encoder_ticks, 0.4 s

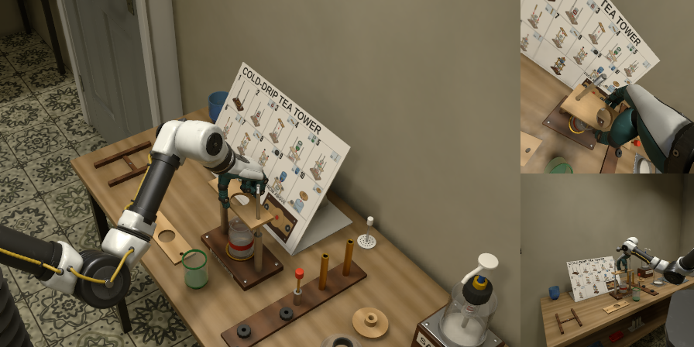R joints 28 36 96 20 -93 23, 513 -471 190, -9 -1 -100, 90 -42 -8, 54, tips 15 13 124, 22 83 126, 4 83 126, -10 43 57, -22 42 52. Torso joints 379. Base. Camera -324 -979 1148, 65 36 -67, 48 -88 0
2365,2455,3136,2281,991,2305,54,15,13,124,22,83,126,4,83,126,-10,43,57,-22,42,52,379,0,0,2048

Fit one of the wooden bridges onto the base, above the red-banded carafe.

2359,2450,3130,2276,1002,2304,39,15,21,124,21,80,125,4,80,126,-11,42,56,-21,41,51,379,0,0,2048
